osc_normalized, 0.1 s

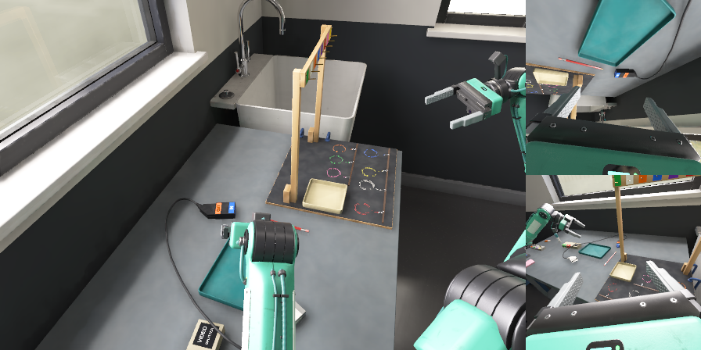R 556 -89 1081, 19 94 -28, 98 -18 5, 110. L 449 478 969, 73 -7 -68, 28 94 21, 110. Camera -38 613 1549, 73 -25 -64, -35 -94 -4

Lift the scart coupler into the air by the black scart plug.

[0.000, 0.000, 0.000, 0.000, 0.000, 0.000, -1.00, 0.048, 0.005, 0.024, 0.263, -0.015, -0.139, -1.00]
